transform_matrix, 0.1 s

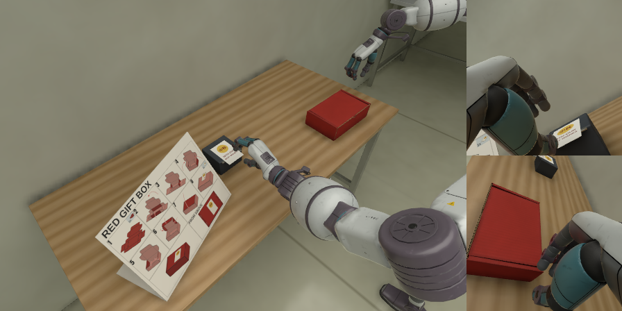R 712 -164 934, 0 0 -100, 37 93 0, 26, tips 21 35 153, 30 81 155, 5 81 154. L 711 551 911, 79 3 -62, -62 -2 -79, 40, tips 21 -28 153, 30 -88 155, 6 -89 154. Base. Camera 144 1055 1697, 54 -43 -72, -65 -76 -4
right matrix: -0.931 0.365 -0.003 0.712 0.365 0.931 0.001 -0.164 0.003 0.000 -1.000 0.934; gripper: 0.026; thumb: 0.021 0.035 0.153; index: 0.030 0.081 0.155; middle: 0.005 0.081 0.154
left matrix: 0.040 -0.616 0.787 0.711 -0.999 -0.023 0.033 0.551 -0.002 -0.788 -0.616 0.911; gripper: 0.040; thumb: 0.021 -0.028 0.153; index: 0.030 -0.088 0.155; middle: 0.006 -0.089 0.154
base: 0.000 0.000 0.000

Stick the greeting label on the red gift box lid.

right matrix: -0.931 0.365 -0.002 0.712 0.365 0.931 0.001 -0.164 0.003 0.000 -1.000 0.934; thumb: 0.021 0.034 0.153; middle: 0.005 0.080 0.154
left matrix: 0.040 -0.616 0.787 0.713 -0.999 -0.023 0.033 0.551 -0.002 -0.788 -0.616 0.902; middle: 0.006 -0.088 0.154
